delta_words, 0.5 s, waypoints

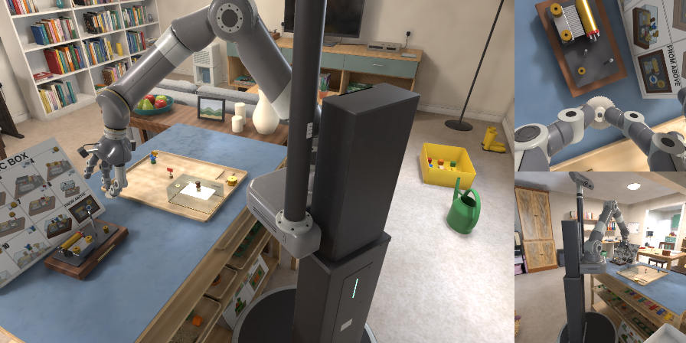R -452 595 844, -26 96 -9, -71 -12 70, 10, tips 0 -18 176, 30 98 176, 0 15 177, -30 96 176. Base. Camera 1566, 0 54 84, 100 0 0

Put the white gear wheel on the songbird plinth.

R left 47 down 26 near 71 tipnear 8 ccw 24 tipright 2 close 10t500510496i500500500m500488495r500500500 B500500500
